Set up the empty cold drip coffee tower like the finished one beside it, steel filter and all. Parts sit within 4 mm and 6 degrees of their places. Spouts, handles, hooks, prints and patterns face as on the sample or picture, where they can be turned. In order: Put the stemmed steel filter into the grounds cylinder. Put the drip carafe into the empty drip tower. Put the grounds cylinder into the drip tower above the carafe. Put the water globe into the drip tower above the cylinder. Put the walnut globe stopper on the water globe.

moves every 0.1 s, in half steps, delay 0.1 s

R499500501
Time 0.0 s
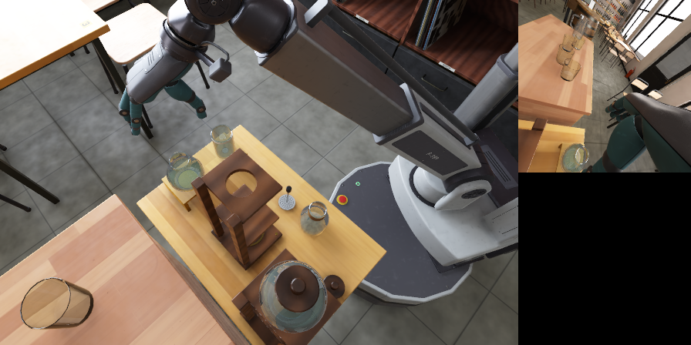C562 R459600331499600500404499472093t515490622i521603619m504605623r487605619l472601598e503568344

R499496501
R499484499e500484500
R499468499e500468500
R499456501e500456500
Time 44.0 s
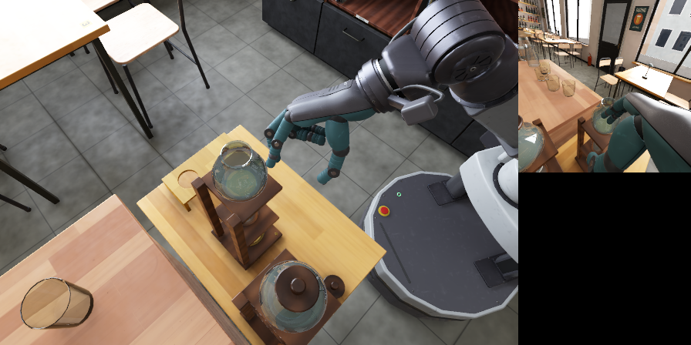C562 R513595303480589459408497539060t515510622i524587623m507585623r492531578l482532570e568569319

R529592470514506491500
R527594470514506491500
R527592470514506494500
R528592469512506492500
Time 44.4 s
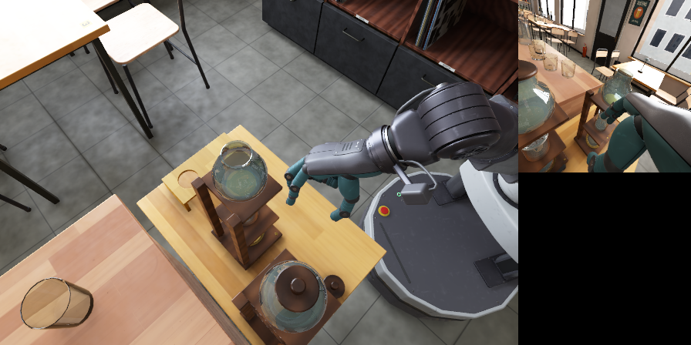C562 R520615296484594470410498544059t515511622i524585623m507585623r491531579l482532570e574585308

R528592469514506491500
R527594470514506491500
R527594470514506491500
R528592469512506492500
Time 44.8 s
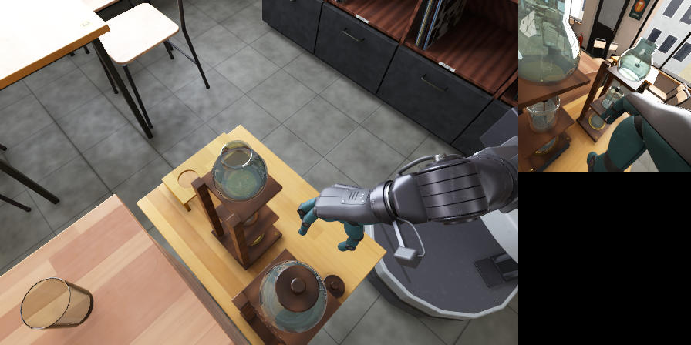C562 R528639288488598482413499548059t515511622i524585623m507585623r491531579l482532570e580605295

R528592469512506492500
R529592470514506491500
R528592471512506489500
R525590472511506491500
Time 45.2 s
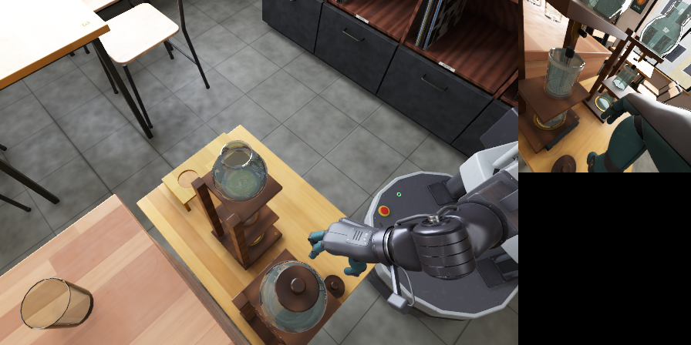C562 R534657282493599491415499552059t515511622i524585623m507585623r491531579l482532570e583617288

R524584473511506491500
R519564479508504494500
R512542487505502494500
R505520494
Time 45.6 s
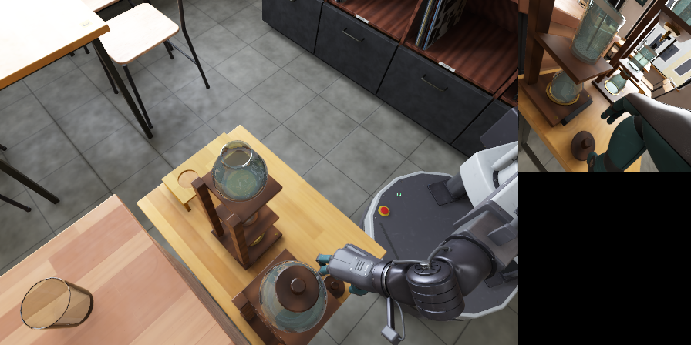C562 R539675277498600499417499556059t515511622i524585623m507585623r491531579l482532570e585631279

R501506499
R500500500500500500500
hold
Rt500501500i500499500m500498500
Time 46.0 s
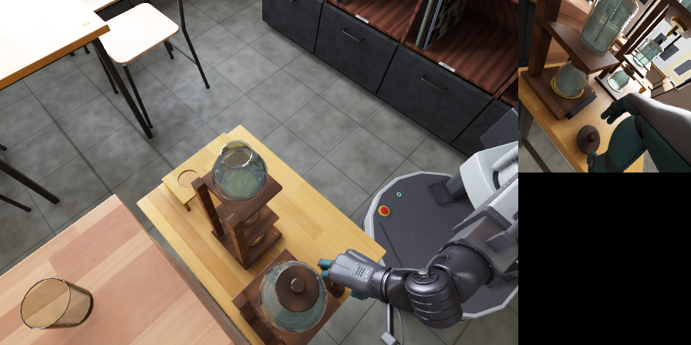C562 R540678276500600500417500556059t515511622i524585623m507585623r491531579l482532570e585633277

R496506502t500505500i500495500m500495500
R496510502t500508500i500492500m500492500
R499512501t500510500i500490500m500490500
R499512501t500508500i500489500m500490500
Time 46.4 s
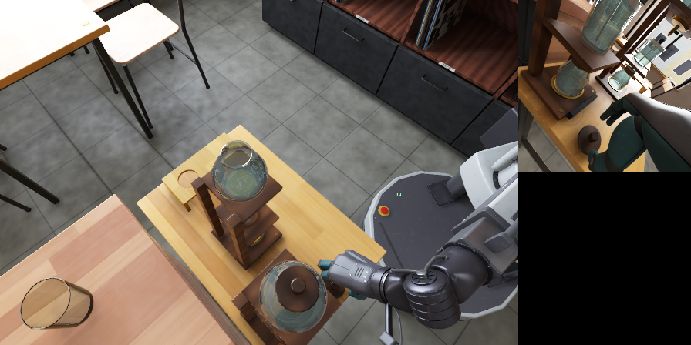C562 R540679276500600500417500556050t515515622i524580623m506580623r491531579l482532570e585634277

R497512500t500506500i500495500m500496500
R497512500t500504500i500496500m500496500
R499514501t500494500m500499500
R499514501t500501499i500495499m500495499r500500498l501500499
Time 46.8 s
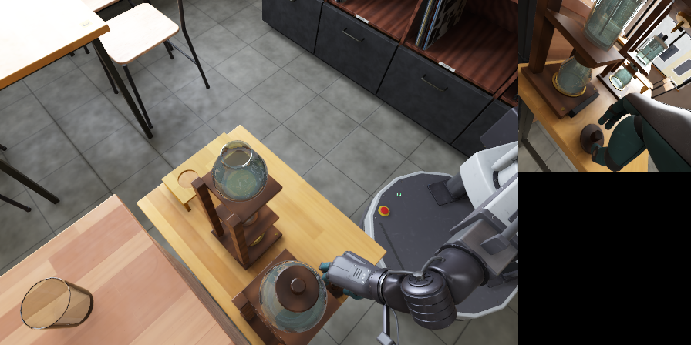C562 R540682276500600500417500556032t515524622i524570623m506570623r491531579l482532570e585637277

R497512503t500502500i500499500m500499500r500500499l500500501
R497510503t500503500l500500501
R499506501t500506499i500498500m500498500r500499498l500500499
Rt500501500i500501500m500501500r499500500l500500501
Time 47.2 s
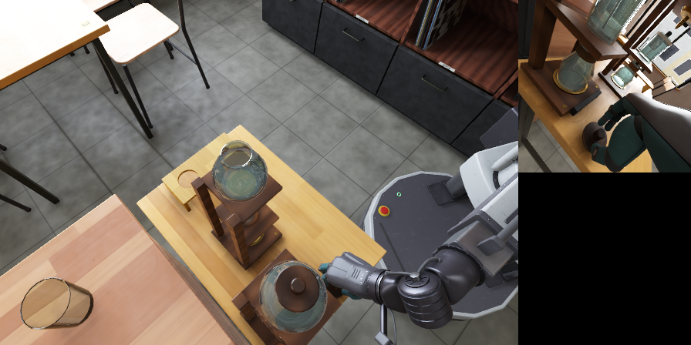C562 R540685276500600500417500556030t515524622i524568623m506569622r491531578l482532570e585639278

Rt500501500r499500500
Rr500500501
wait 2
Rr500500499
R496500502
hold
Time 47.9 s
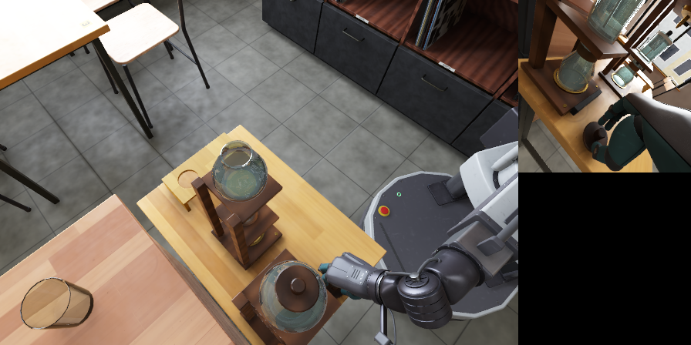C562 R540685276500600500417500556029t515525622i524569623m506569622r491531579l481532571e585639278

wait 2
Rt500503500i500497500m500497500
Rt500507500i500493500m500494500
Rt500509500i500490499m500491500
Rt500504500i500494499m500496500
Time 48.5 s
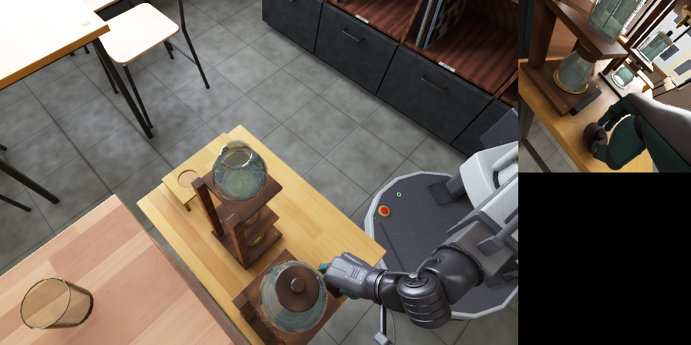C562 R540685276500600500417500556023t515528622i524566623m506567623r491531578l481532571e585639278

Rt500504500i500496499m500496500
Rt500500499i500502500m499500500
Rt500504498i499501500m500499499r500499497l501500498
Rr500499496l502500497
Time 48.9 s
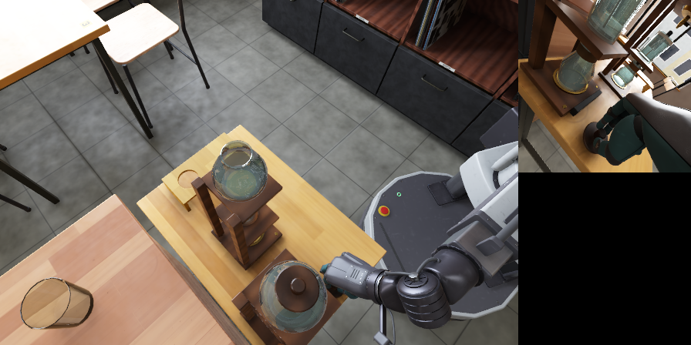C562 R540685276500600500417500556013t515533622i524562622m506561623r491531578l481532571e585639278

R499496501i500499500r500499496l502499496
R499486501t500502500m500498500r500499496l501499497
R499476501r500499496l501500497
R499470501r500499496
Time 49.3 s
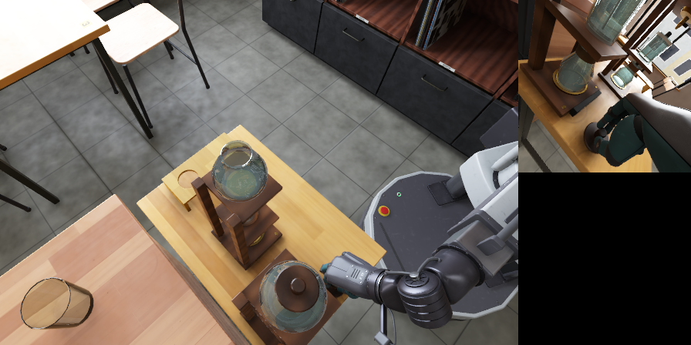C562 R540684276500600500417500556012t515534621i524562623m506561622r491530575l482531566e585638278

R499476501
Rr500500497l501500499
hold
Ri499498500
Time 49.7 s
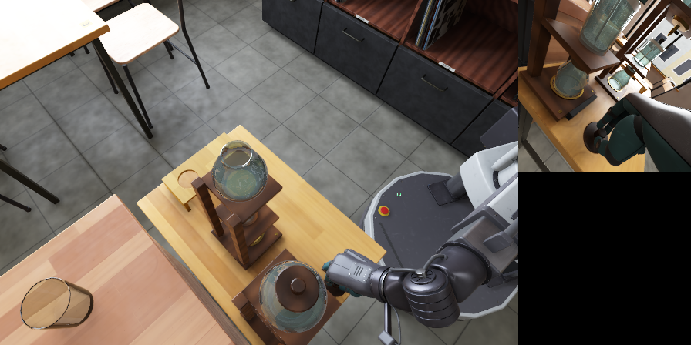C562 R540679276500600500417500556012t515534621i524562623m506561623r492529572l483531564e585634278

hold
R495490503t500503499
R488474508500498500500m500498499
R481454512500496500500
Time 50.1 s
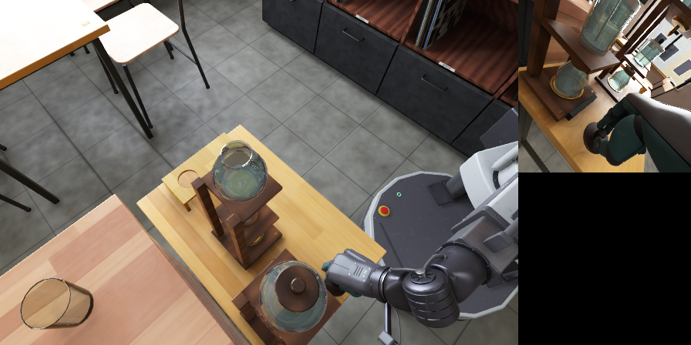C562 R539678276500600500417500556012t515534621i523561623m506561623r492530571l483531563e584633278

R474438517500494500500
R470424522500492500500
R467414525500492500500
R465410525500492500500
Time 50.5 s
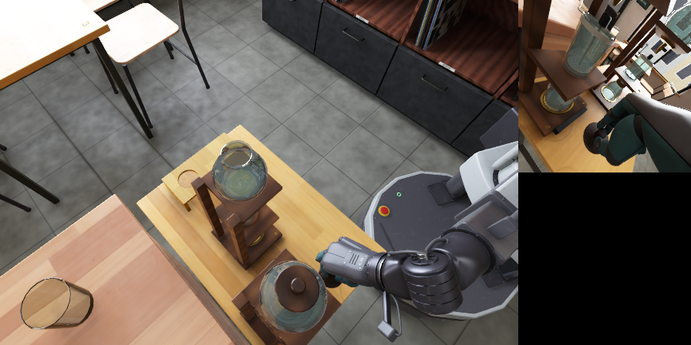C562 R534665280500600500415500552012t515534621i523561623m506561622r492530571l483531563e580622281

R463410526501492501500
R463408526501492501500
R463410526500492500500
R465410525500492500500
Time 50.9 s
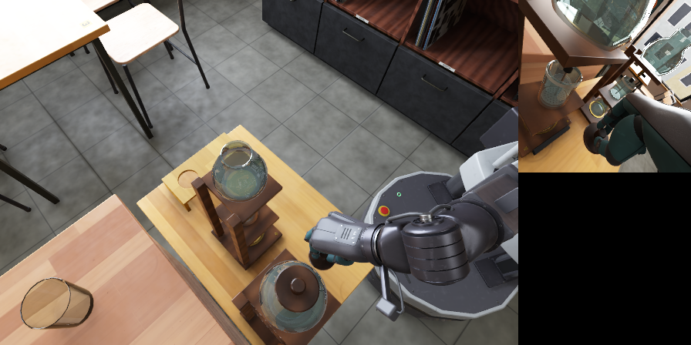C562 R527644285500600501412499547012t515534621i523561623m506561622r492530571l483531563e573605286

R466410526500492503500
R465410525500492503500
R463410526500492500500
R463410526500492500500
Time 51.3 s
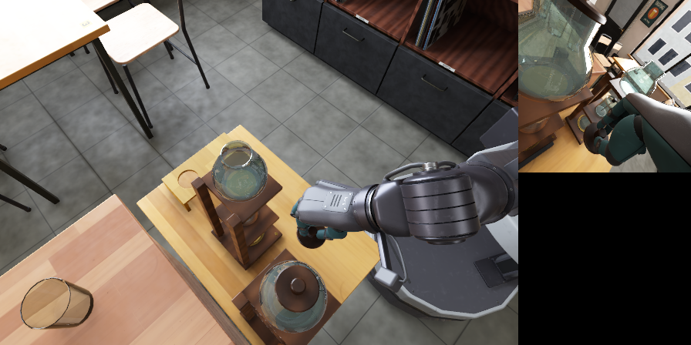C562 R519624291499600501409499541012t515534621i523561623m506561622r492530571l483531563e566587291

R463412526501492501500
R463410526501492501500
R462410528500492500500
R462416528499492501500
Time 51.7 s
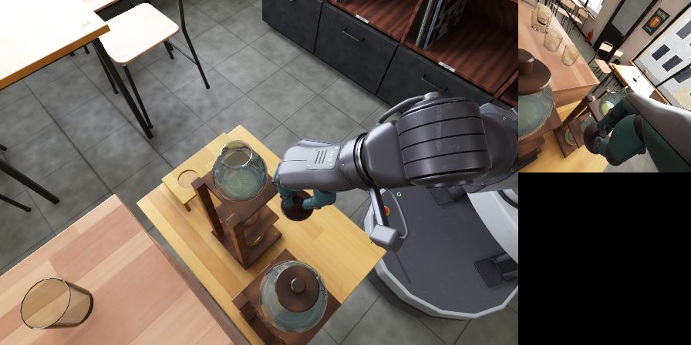C562 R512603297499600501406498535012t515534621i523561623m506561622r492530571l483531563e558569297

R463424526499492501500
R462438525501494501500
R462454522501494501500
R460470524500494500500
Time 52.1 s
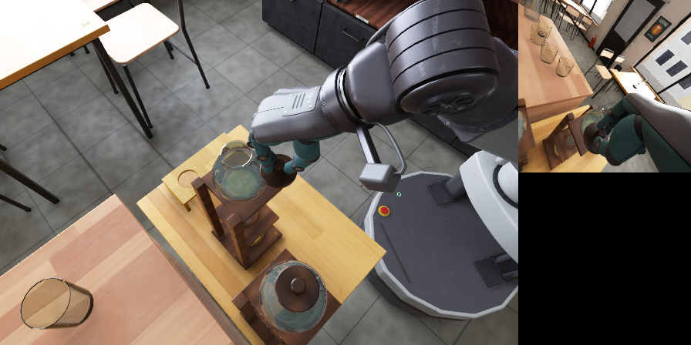C562 R504586302498600501404498530012t515534621i523561623m506561622r492530571l483531563e550553303

R458480526500496500500
R456492525501496501500
R459504522
R468514517499498501500
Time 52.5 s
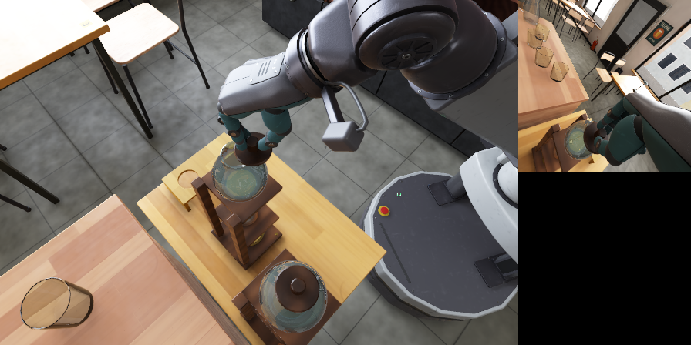C562 R495581308498600502403498526012t515534621i523561623m506561622r492530571l483531563e542548308

R478520513499498501500
R488516508
R495508503
hold
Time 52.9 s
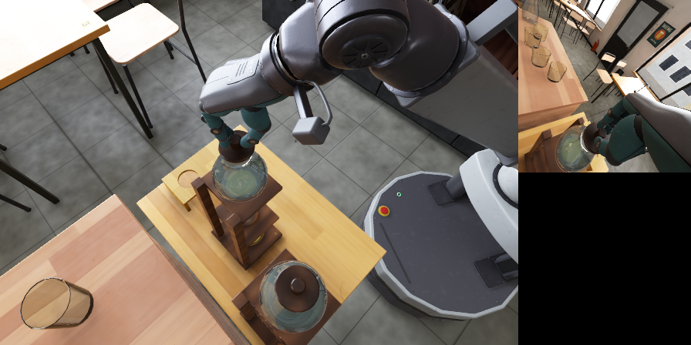C562 R490585310497600501403497524012t515534621i523561623m506561622r492530571l483531563e538551311

hold
hold
R500502500497500500500
R499506499496500502500
R497510500
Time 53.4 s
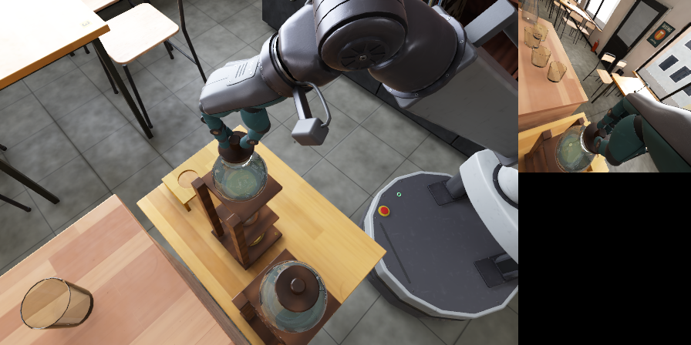C562 R490585310497600501403497524012t515534621i523561623m506561622r492530571l483531563e538552311

R499514501
R499514501
R499512501
hold
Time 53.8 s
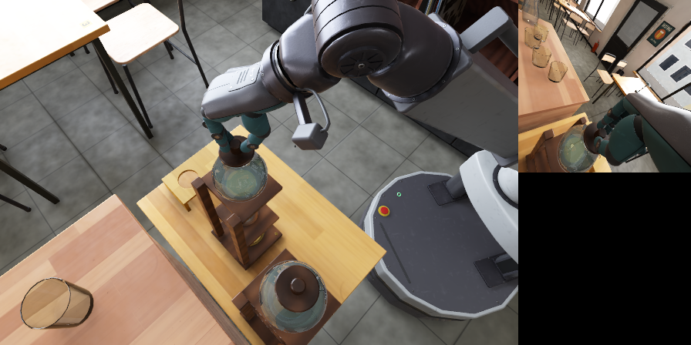C562 R489588310496600500403497524012t515534621i523561623m506561622r492530571l483531563e538555311

R499502501
hold
hold
Ri500499500m500499500
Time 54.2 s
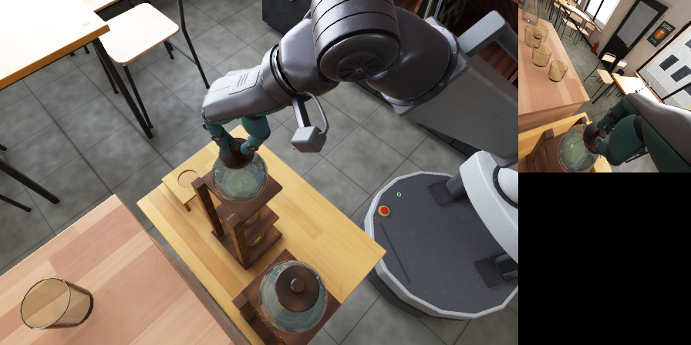C562 R489589310496600500403497525012t515534621i523561623m506561622r492530571l483531563e538555311

R499502501t500501500r500500499
Rt500499500i500501500m500501500r500500501l500500501
R499498501r499500500l499500500
R500482500t500499500i500501500m500501500r500500499l501500500
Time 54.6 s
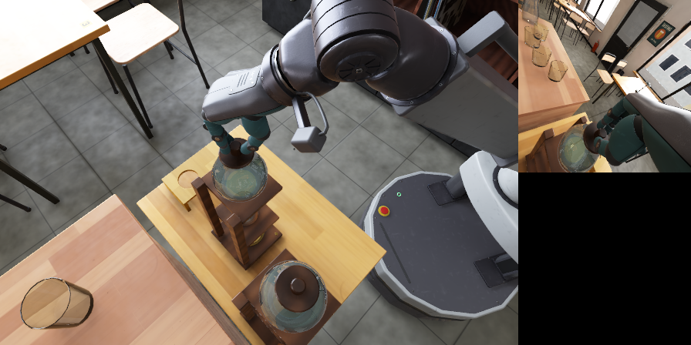C562 R489589310496600500403497525012t515534622i523561623m506561623r492529571l483531563e538555311

R501462501t500499500i500502500m500501500r500500499l501500500
R510452504t500497500i500504500m500503500
R520450507t500493500i500507500m500507500r500500502l500500502
R535452512t500490500i500509500m500510500r500501503l500500504
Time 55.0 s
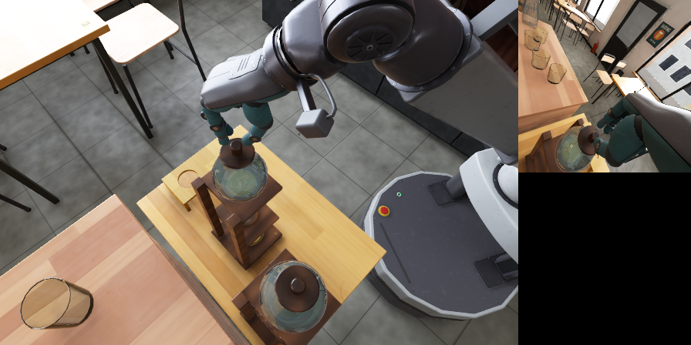C562 R491582311496600500403497525016t515532622i523564623m506563623r492530571l482531563e539549312

R548456516t500488500i500511500m500512500r500501503l500501506
R559458518t500488500i500511500m500512500r500501503
R559460518t500488500i500511500m500511500r500501503
R546468514t500492500l500501502
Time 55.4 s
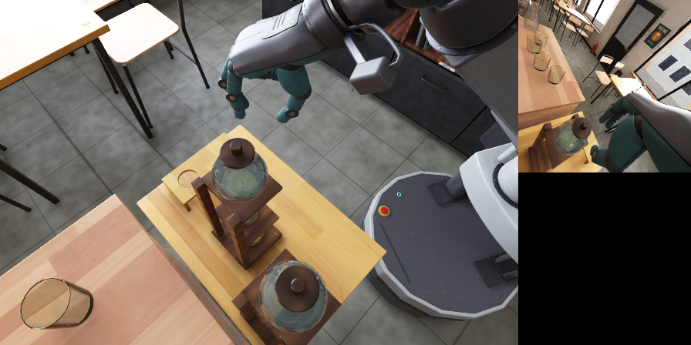C562 R501572314496600500403496524042t515519622i523577623m507577623r492531575l482531568e548540314

R530478511l500501502
R513490506
hold
hold
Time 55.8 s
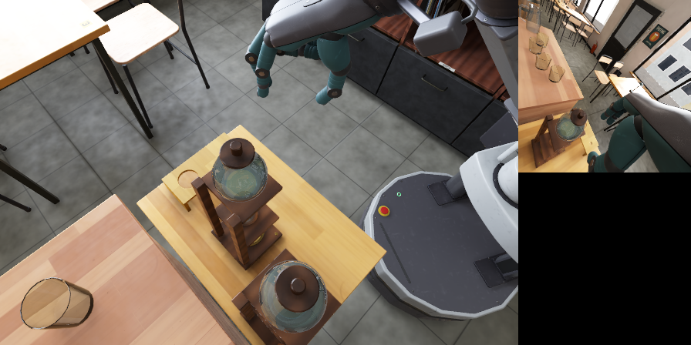C562 R509567316496600500403496525057t515511622i523584623m507583623r492531578l482532570e555536316

hold
hold
hold
hold
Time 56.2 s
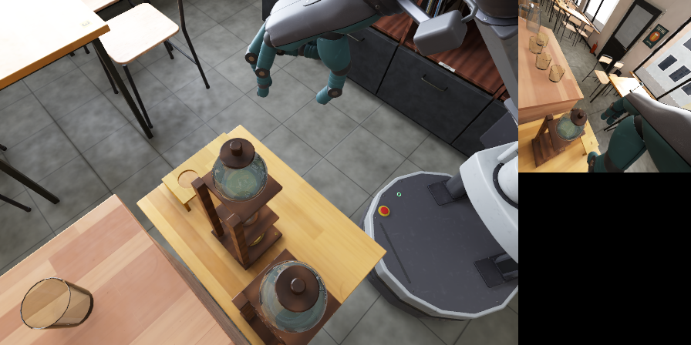C562 R509567316496600500403497524057t515511622i523584623m507583623r492531578l482532570e555536316

hold
hold
hold
hold
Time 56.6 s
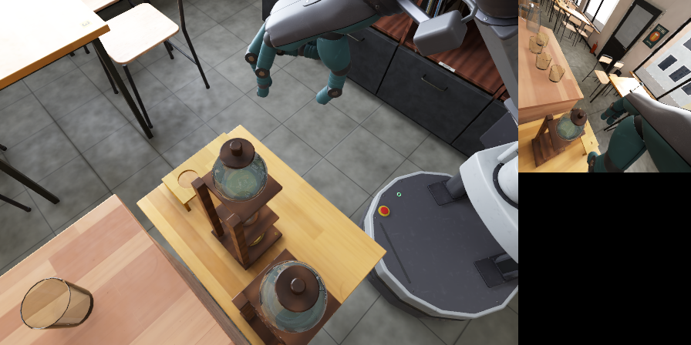C562 R509567316496600500403497524057t515511622i523584623m507583623r492531578l482532570e555536316

done
